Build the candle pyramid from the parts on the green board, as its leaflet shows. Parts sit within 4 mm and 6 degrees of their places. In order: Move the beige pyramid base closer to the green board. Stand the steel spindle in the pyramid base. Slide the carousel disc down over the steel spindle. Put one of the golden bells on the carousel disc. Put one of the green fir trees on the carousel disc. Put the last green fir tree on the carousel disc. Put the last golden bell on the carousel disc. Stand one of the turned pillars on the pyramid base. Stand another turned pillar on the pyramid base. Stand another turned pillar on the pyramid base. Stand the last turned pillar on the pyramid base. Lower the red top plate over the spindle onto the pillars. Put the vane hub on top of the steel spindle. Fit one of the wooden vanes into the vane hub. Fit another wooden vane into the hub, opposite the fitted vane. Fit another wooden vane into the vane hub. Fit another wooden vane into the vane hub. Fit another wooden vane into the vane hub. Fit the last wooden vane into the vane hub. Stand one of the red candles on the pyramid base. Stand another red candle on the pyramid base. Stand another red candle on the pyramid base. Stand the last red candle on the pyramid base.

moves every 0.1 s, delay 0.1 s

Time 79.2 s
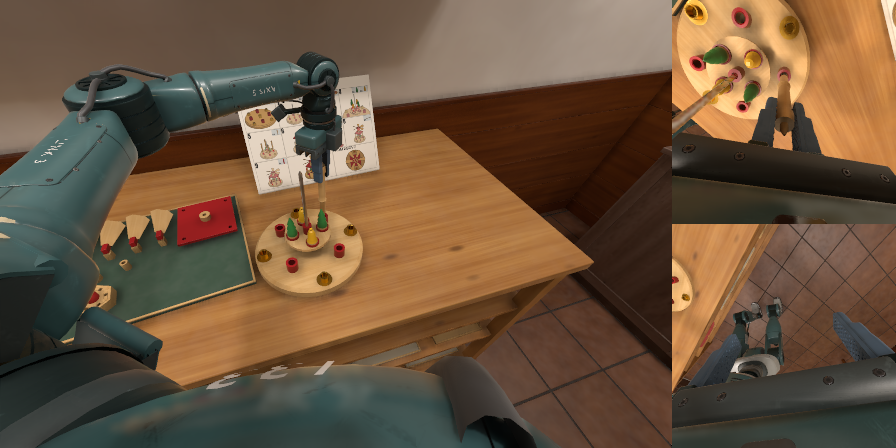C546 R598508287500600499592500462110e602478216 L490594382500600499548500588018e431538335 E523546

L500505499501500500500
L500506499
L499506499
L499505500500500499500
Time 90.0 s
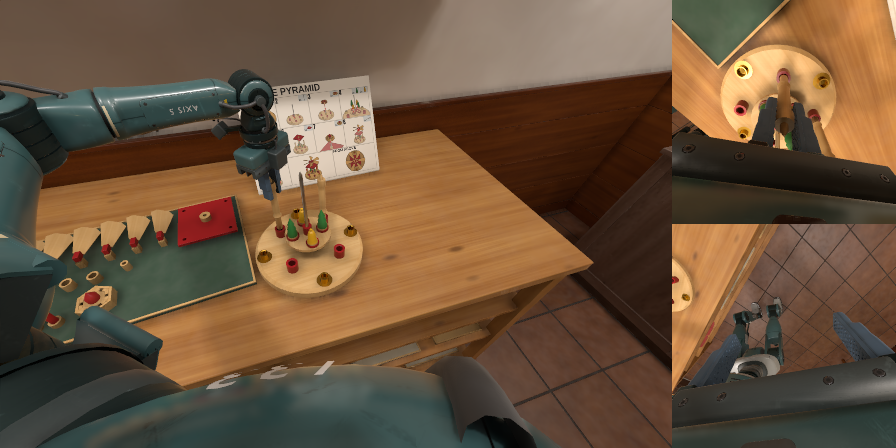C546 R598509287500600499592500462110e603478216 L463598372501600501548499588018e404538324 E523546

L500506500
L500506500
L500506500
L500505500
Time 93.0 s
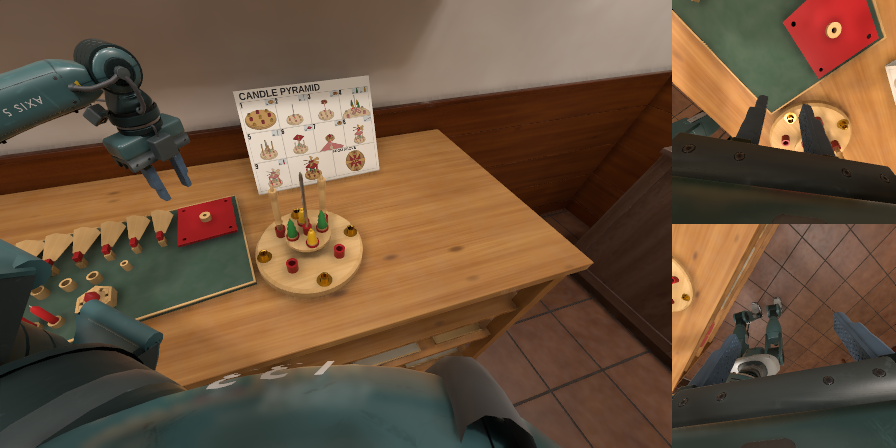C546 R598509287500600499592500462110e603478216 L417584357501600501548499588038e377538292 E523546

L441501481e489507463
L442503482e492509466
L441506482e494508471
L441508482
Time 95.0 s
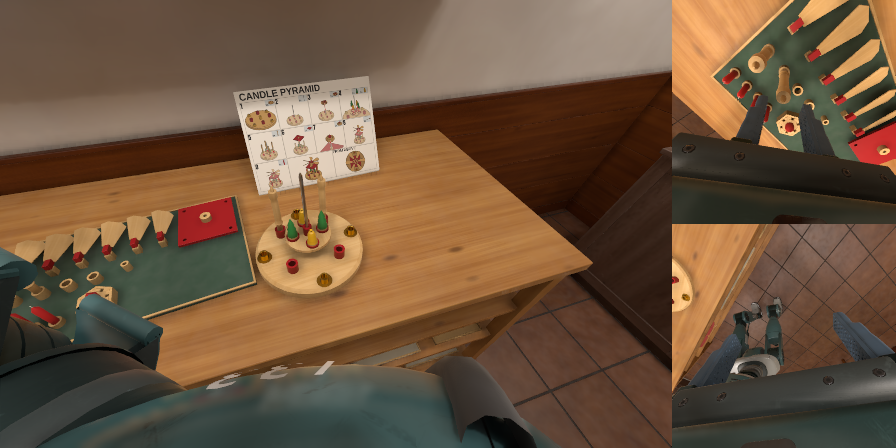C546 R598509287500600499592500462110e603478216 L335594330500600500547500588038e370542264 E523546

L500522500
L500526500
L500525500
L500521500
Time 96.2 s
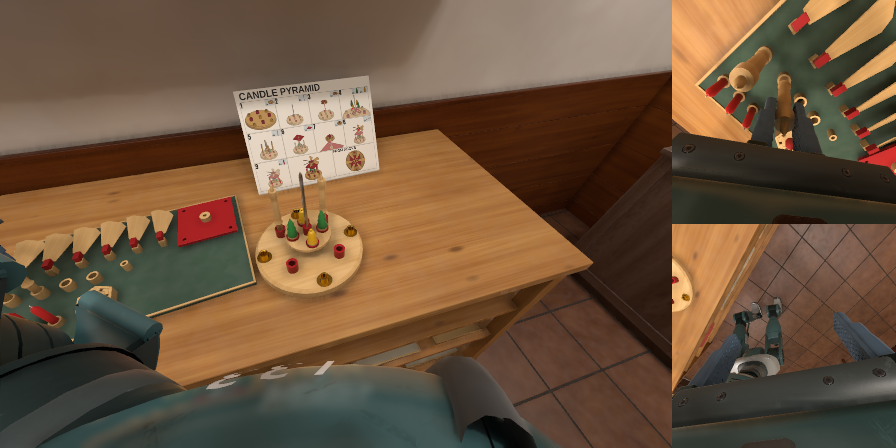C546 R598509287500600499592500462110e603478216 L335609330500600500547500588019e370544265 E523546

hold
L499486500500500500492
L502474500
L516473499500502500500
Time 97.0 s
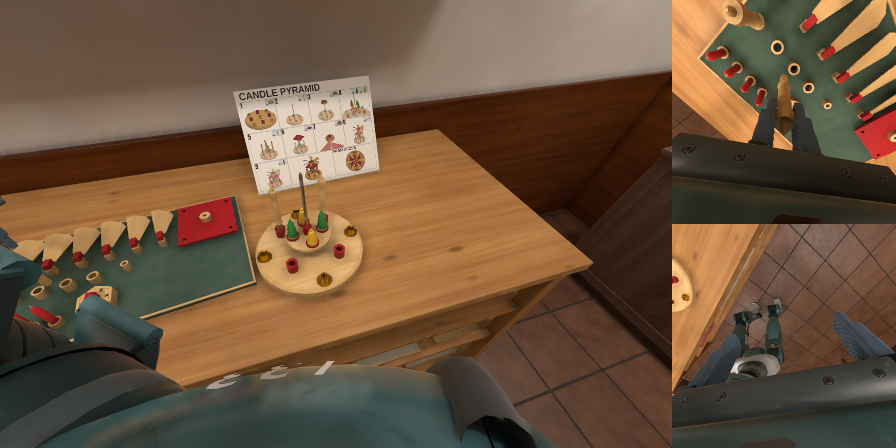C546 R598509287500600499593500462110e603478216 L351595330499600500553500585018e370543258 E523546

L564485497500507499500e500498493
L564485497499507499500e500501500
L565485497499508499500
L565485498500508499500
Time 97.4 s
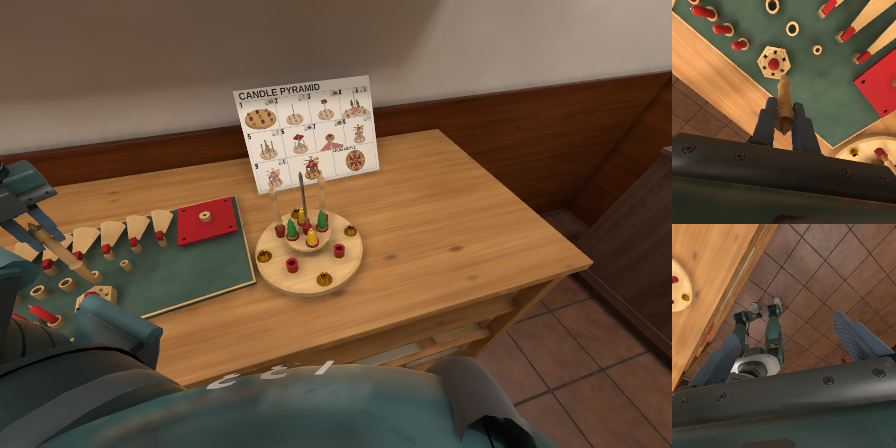C546 R598509287500600499593500462110e603479216 L379588328499600500562501578018e370544254 E523546

L564485497500508499500e500499520
L564485497499508499500e500500527
L564485498499507499500e501496535
L565486500500507499500e505493544
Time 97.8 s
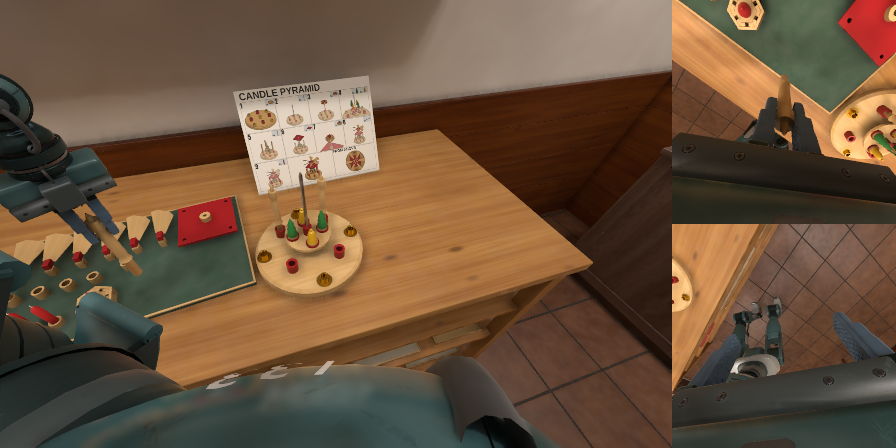C546 R598509287500600499592500462110e603478216 L407582327499600500571501571018e370543261 E523546

L565490504500508499500e509492553
L564495513500508499500
L563500520499508500500
L562503523500508500500
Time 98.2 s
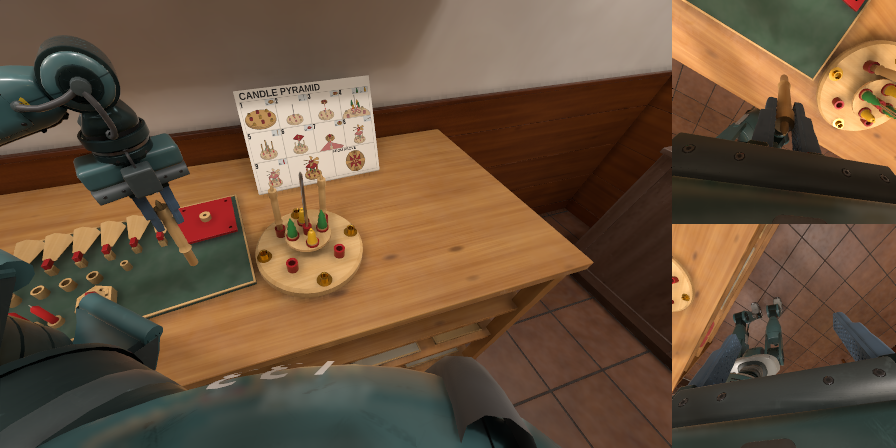C546 R598508287500600499592500462110e603478216 L435578331499600500579501562018e374539284 E523546

L561503523500507499500
L561503523500507499500e542492555
L562503524501508499500e547490550
L561503524501507499500
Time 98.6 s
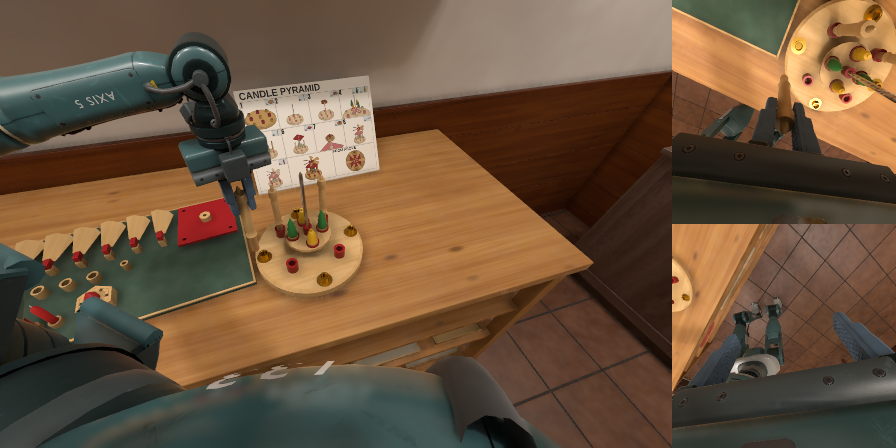C546 R598508287500600499593500462110e603478216 L462579341499600499585501552018e390535311 E523546

L561502524500507499500
L562503524500508500500
L558505523501508500500
L546518519501506499500
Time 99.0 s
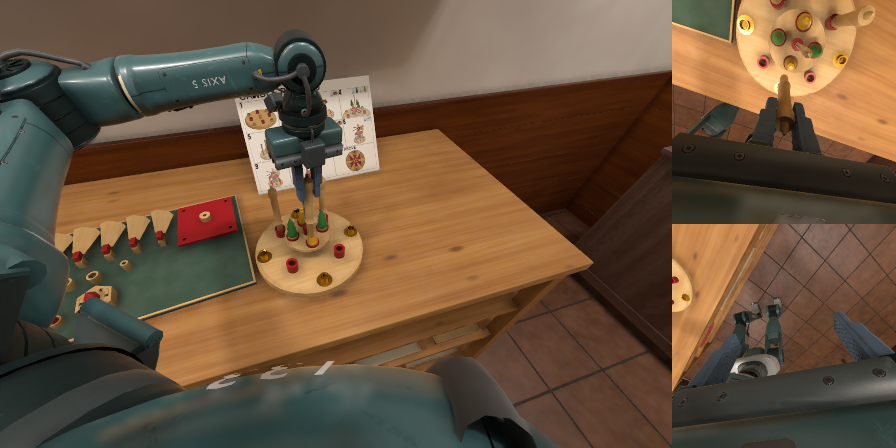C546 R598508287500600499592500462110e603478216 L489580351499600499591501542018e414532329 E523546

L531532513501505499500
L514533507
L504526503
L500514501
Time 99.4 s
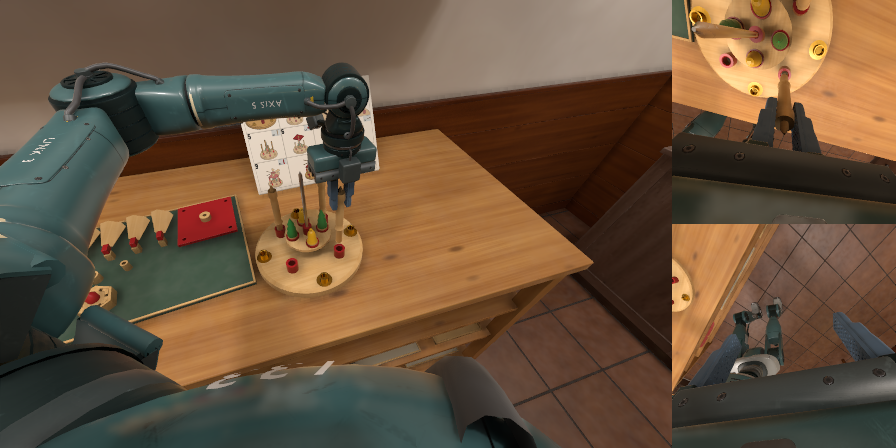C546 R598508287500600499592500462110e603478216 L501592355499600500593501537018e429537334 E523546

L499504500500501500500
hold
hold
hold
L500502500
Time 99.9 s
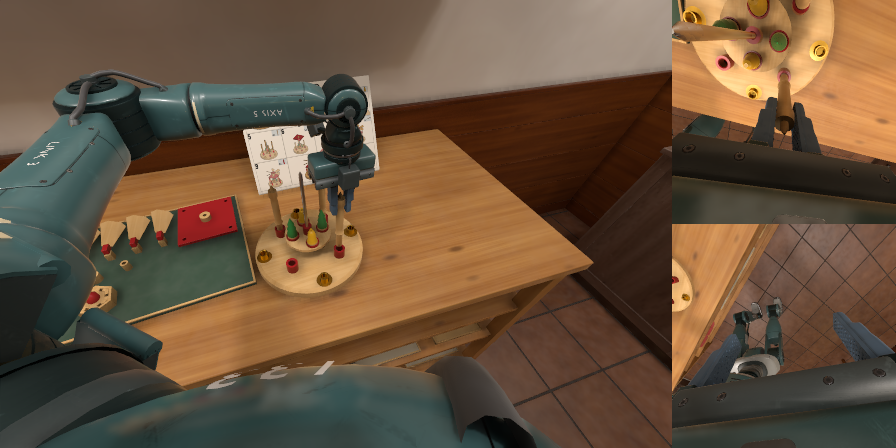C546 R598508287500600499592500462110e603478216 L501594355499600500593500536018e429538334 E523546

L500504499500500499500
L500506498
L499506499
L499506500
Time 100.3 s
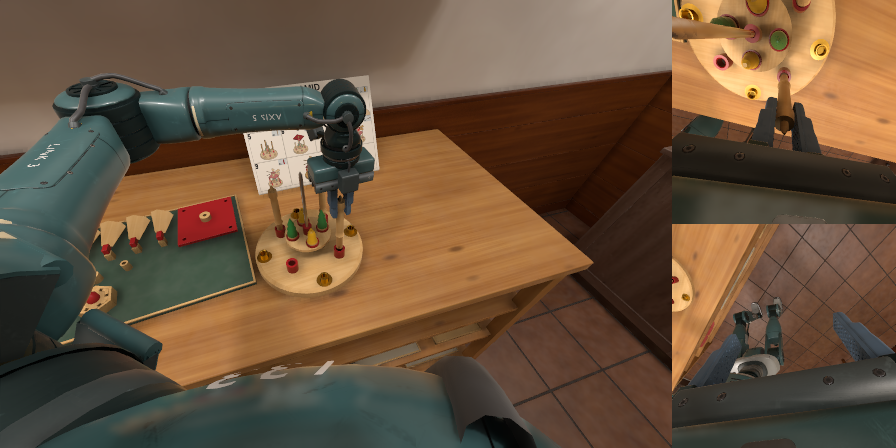C546 R598508287500600499592500462110e603478216 L501596355500600500593500536018e428539334 E523546

L500505500
L500505500
L500506500
L500506500
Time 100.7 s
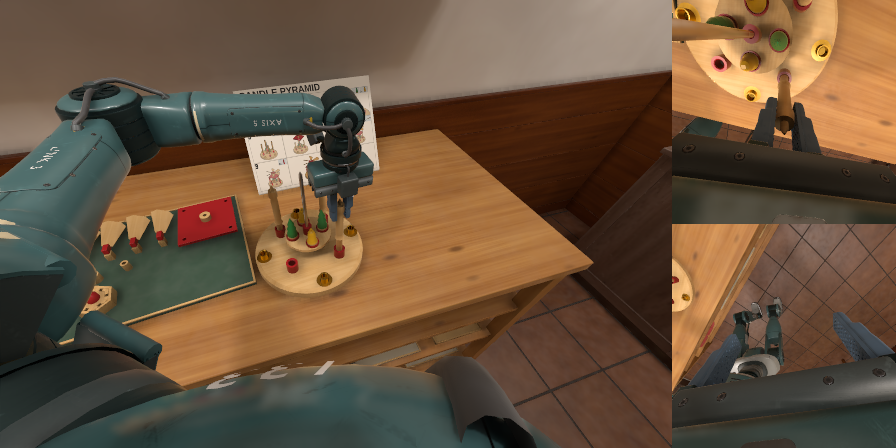C546 R598508287500600499592500462110e603478216 L501599355500600500593499536018e428540334 E523546

L500505500
L500505500
L500506500
L500506500
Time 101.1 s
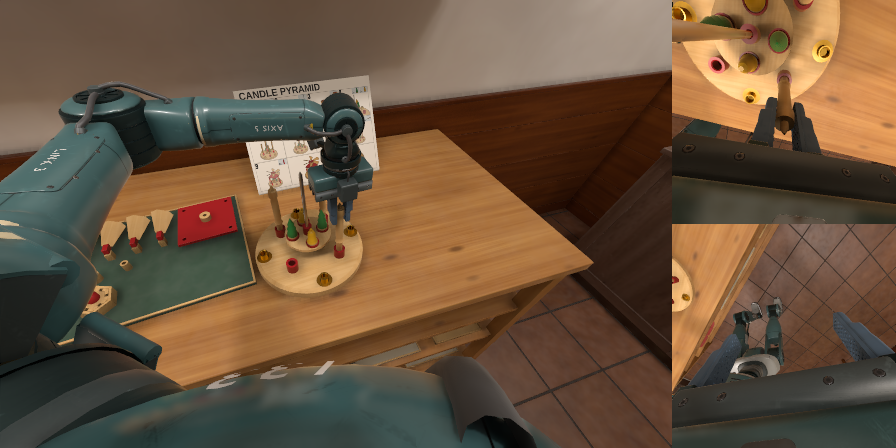C546 R598508287500600499592500462110e603478216 L501601355500600500593500536018e428541334 E523546

L500505500
L500504500
hold
hold
L500501500
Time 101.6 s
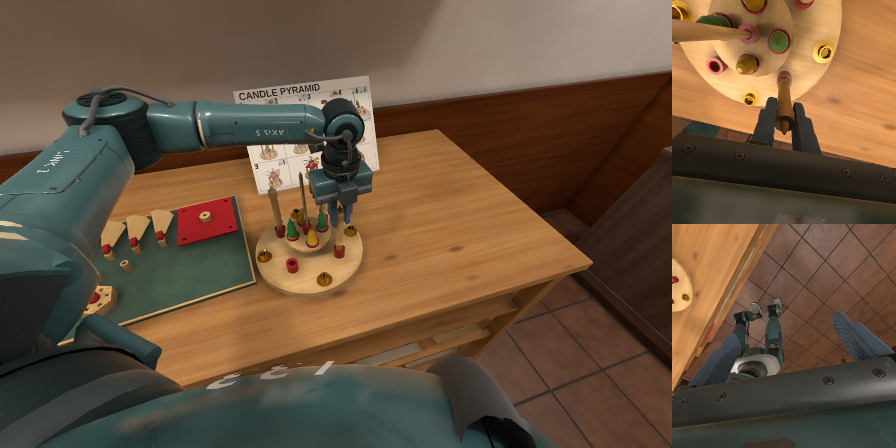C546 R598508287500600499592500462110e603478216 L501603355500600500593500536018e428542334 E523546

L500501500500500500516
hold
L500500500
hold
L500498500
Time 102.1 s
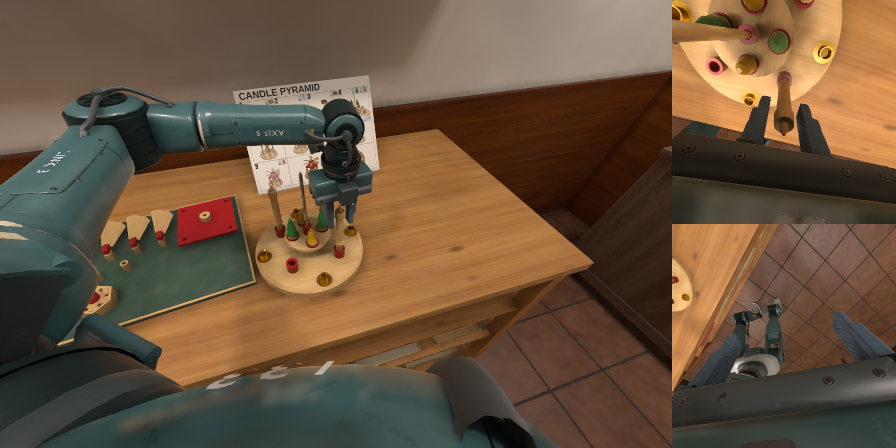C546 R598508287500600499592500462110e603478216 L501603355500600500593500536034e428542334 E523546

L500492500
L500483500
L500474500e500486501
L497469500e496484499
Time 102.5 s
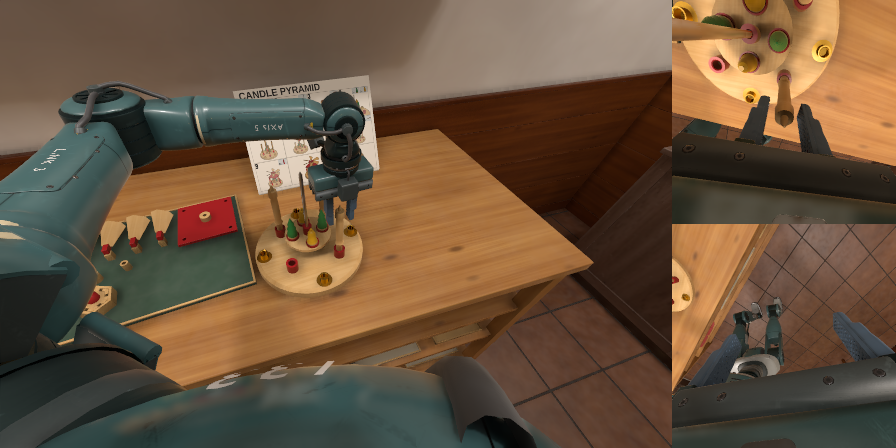C546 R598508287500600499592500462110e603478216 L501599355500600500593499536034e428541334 E523546

L482474497e484486495
L465481494e467493489
L449488492e455497482
L441492490500500500504
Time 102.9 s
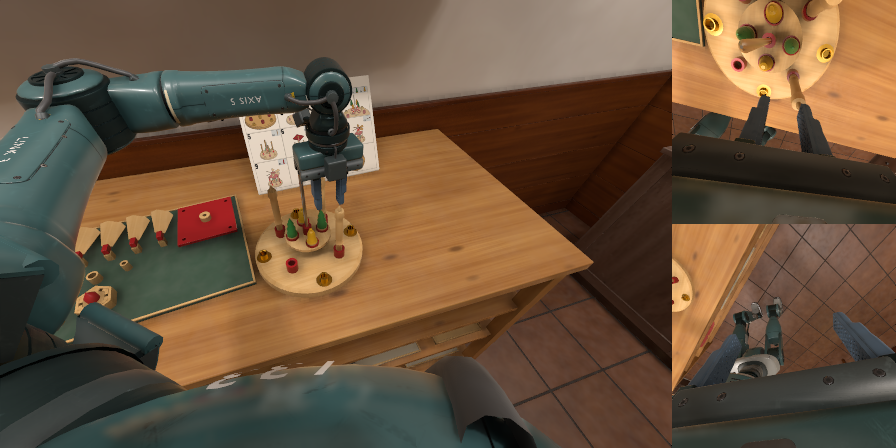C546 R598509287500600499592500462110e602478216 L493588353500600500593500536034e420535332 E523546

L438495489
L438496489499500500500
L438495490
L438495490
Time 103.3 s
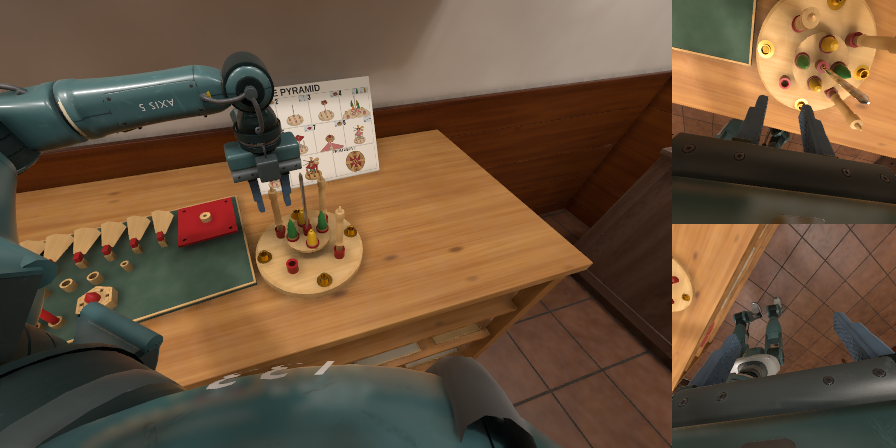C546 R598509287500600499592500462110e603478216 L466586349501600500593499536038e397536318 E523546

L439495490
L438495490
L438496490500499501500
L438498490e478506452
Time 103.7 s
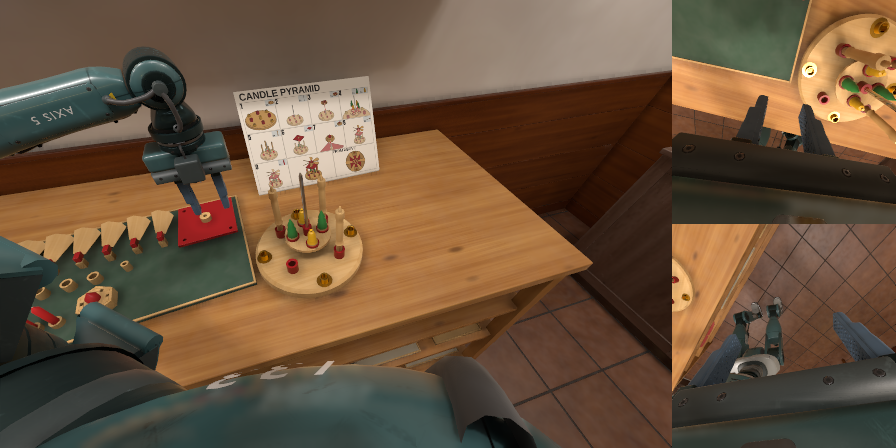C546 R598509287500600499592500462110e603478216 L438583345501600500593499536038e380537297 E523546

L438499490e483507453
L437500490e488507455
L438502490e492505460
L438505490e495504466
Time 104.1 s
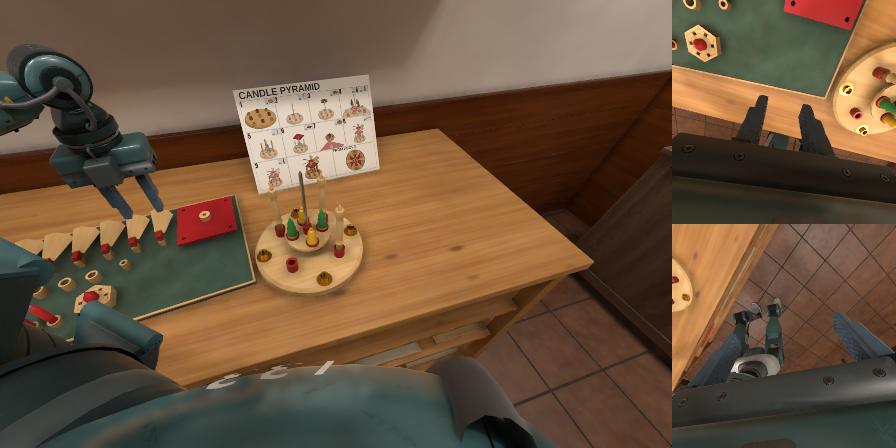C546 R598508287500600499592500462110e602478216 L410582340501600501593499537038e372539276 E523546

L438507490e497502470
L438508490e499503476
L438508490e499501479
L439509491e500501486
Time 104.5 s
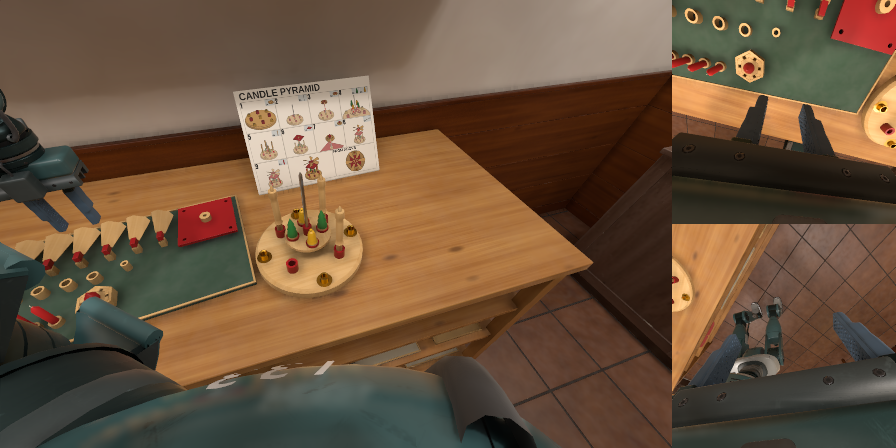C546 R598509287500600499592500462110e603478216 L383586335500600500593500537038e370542262 E523546

L439508491e500502493
L439508491e500499497
L438509491e500499502
L437509491500499501500e500500509
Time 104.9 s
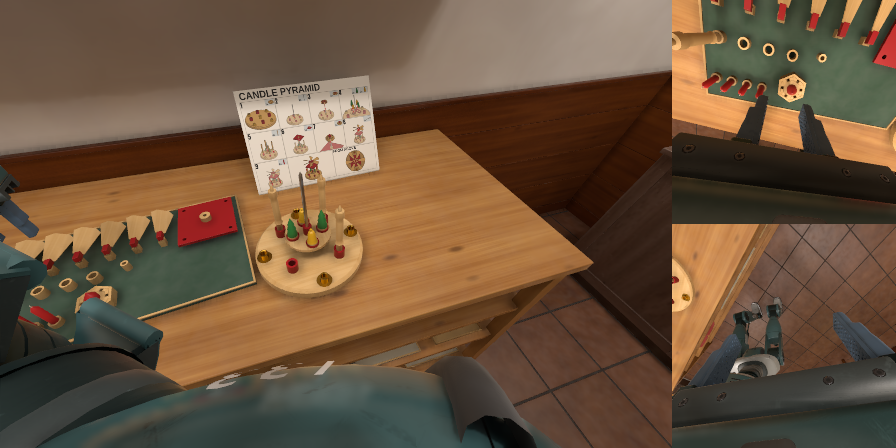C546 R598509287500600499593500462110e603478216 L356589331501600500593499537038e370542257 E523546

L441509491
L447507493
L460505496
L474503498
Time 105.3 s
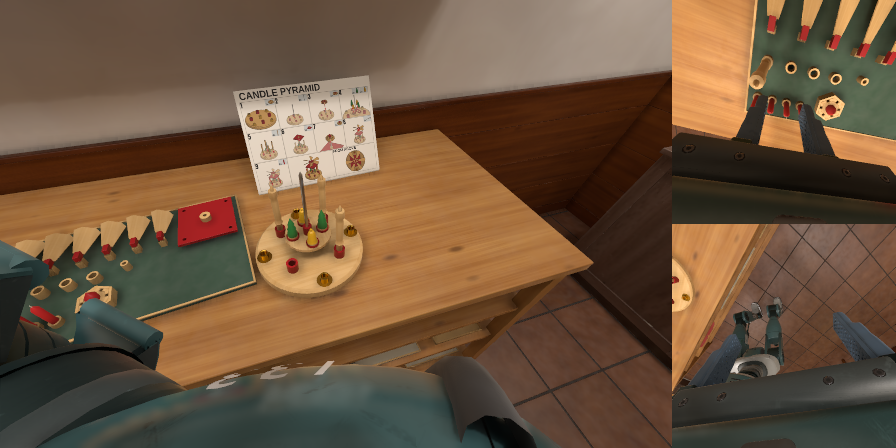C546 R598509287500600499592500462110e603478216 L330593326501600500593499538038e370541263 E523546

L488502500
L497500501
hold
L500500501
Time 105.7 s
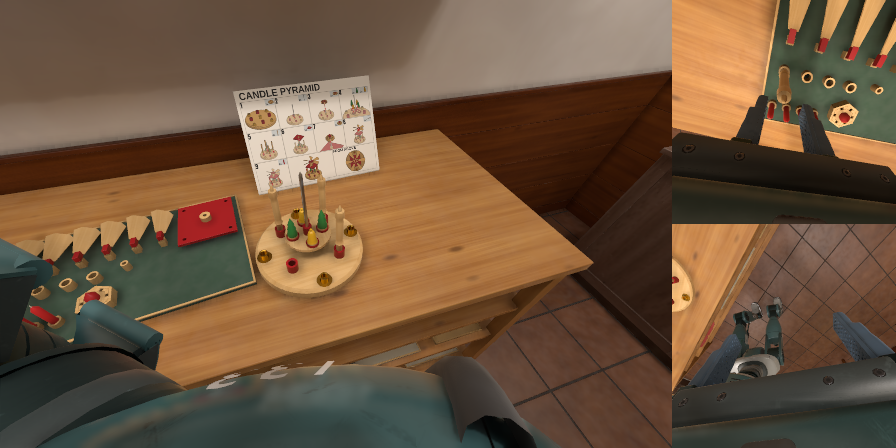C546 R598509287500600499592500462110e603478216 L322594325500600500593500538038e370540267 E523546

L500502501
L500509501
L500517500
L500523500
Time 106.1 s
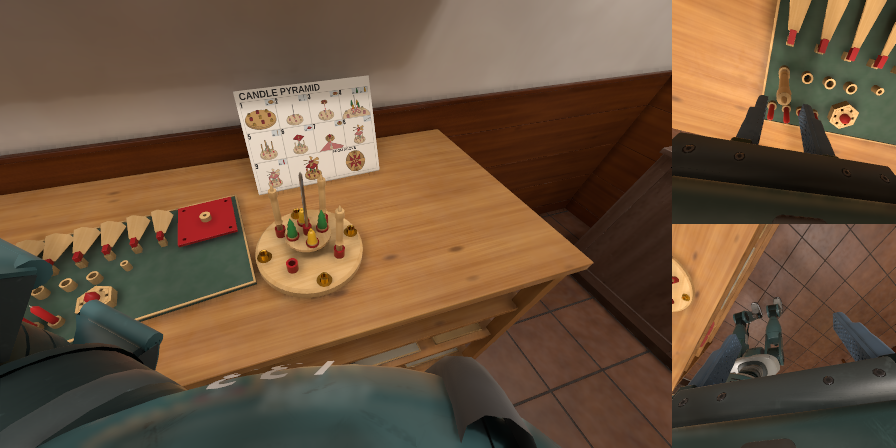C546 R598509287500600499592500462110e603478216 L322596325500600500593500538038e370540267 E523546

L500526500
L500524500e500508503
L500519500
L500510500
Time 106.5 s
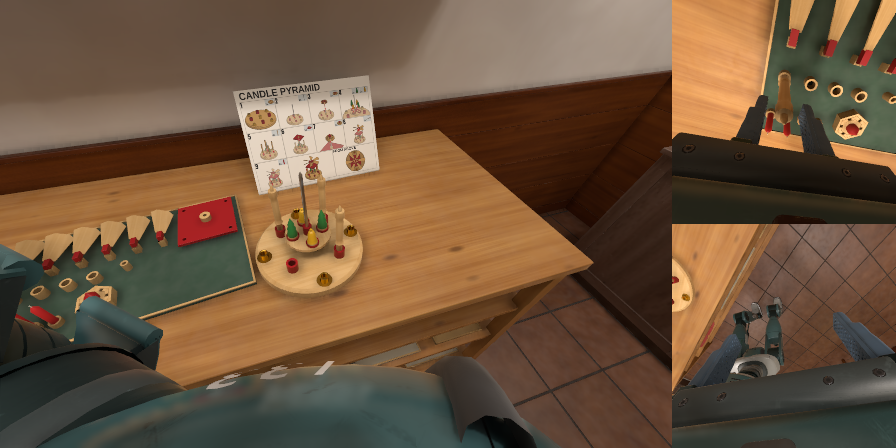C546 R598508287500600499592500462110e603478216 L322606325500600500593500538038e371543268 E523546

hold
hold
L500500500500500500475
hold
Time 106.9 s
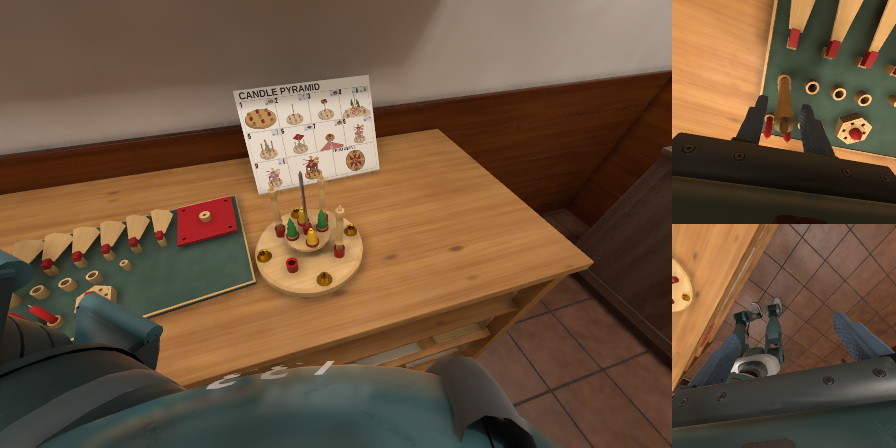C546 R598508287500600499592500462110e603478216 L322608325500600500593500538038e371543268 E523546

hold
hold
hold
hold
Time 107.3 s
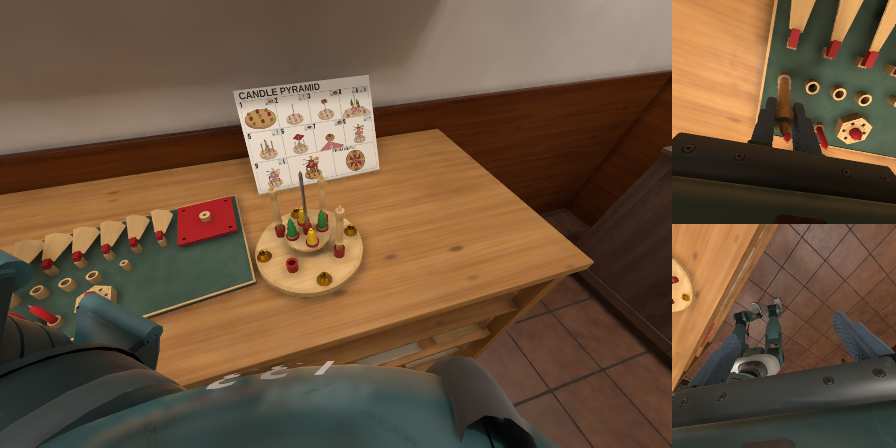C546 R598508287500600499592500462110e603478216 L322608325500600500593500538018e371543268 E523546

hold
L501500501500500500490
hold
L500500500
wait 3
L500486500
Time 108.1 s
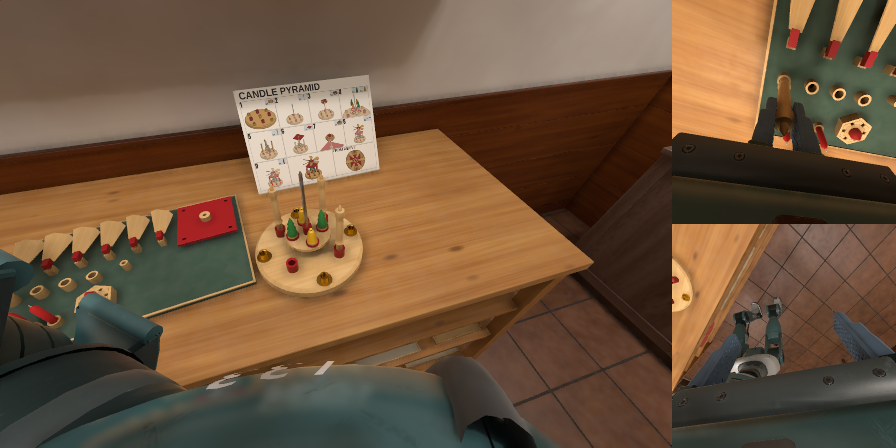C546 R598508287500600499592500462110e603478216 L322608325500600500593500538018e371543268 E523546

L502474500500501500500
L516474502500504500500
L532481504500506499500e499499480
L547486505500509499500e499501477
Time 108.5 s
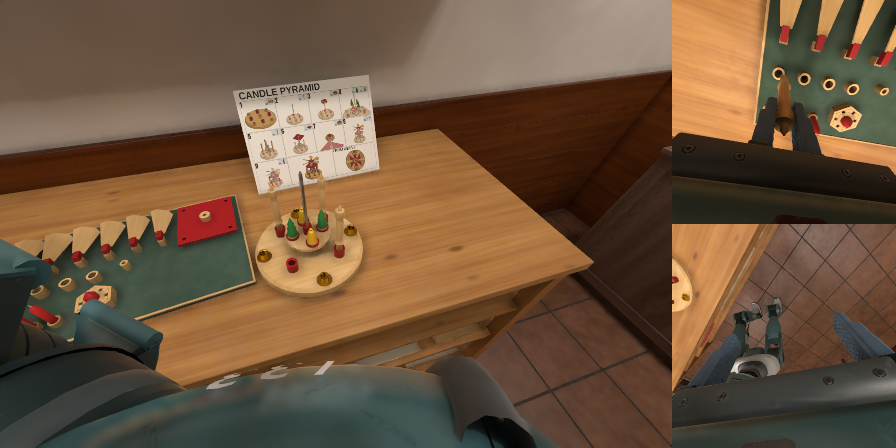C546 R598508287500600499592500462110e603478216 L327599326500600500594500534018e370541265 E523546

L558489507500511499500e500502479
L564490507500513500500e500501484
L564490508500513499500e500499492
L563490507499513499500e500499499
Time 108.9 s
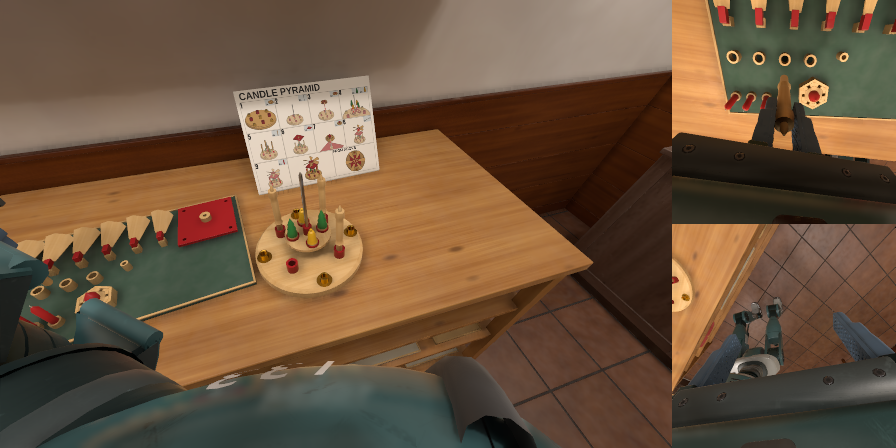C546 R598509287500600499592500462110e603478216 L352594329499600501599501517018e370542256 E523546

L564490508499513499500e500501505
L564492508500512499500e500501511
L564493508500512499500e500500517
L565494508500513499500
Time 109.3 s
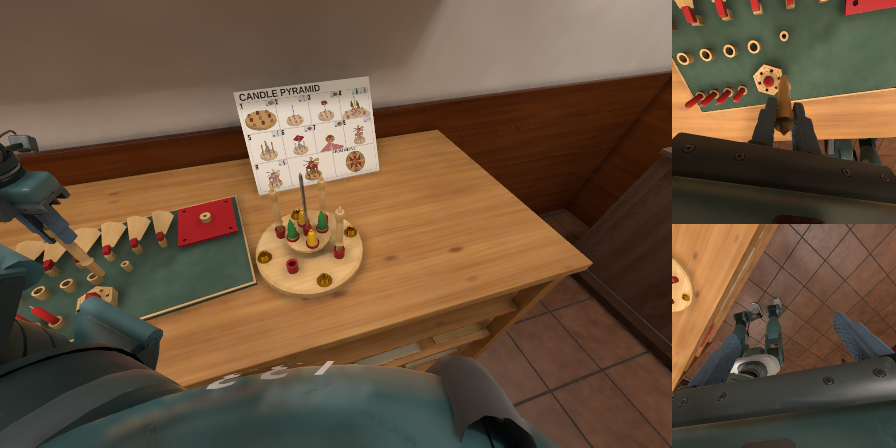C546 R598509287500600499592500462110e603478216 L380591333499600500600501498018e370542257 E523546

L564496508500513499500
L564499508499513499500
L563501508499513499500
L563503508500513499500
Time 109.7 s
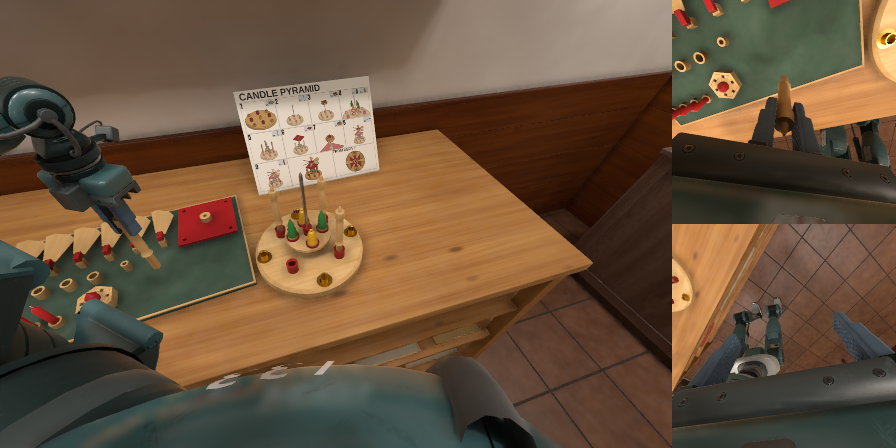C546 R598509287500600499592500462110e603478216 L409589336499600500598501478018e371540269 E523546

L564504508500513499500
L563505508500513499500
L563506508500512499500
L562507508500512500500
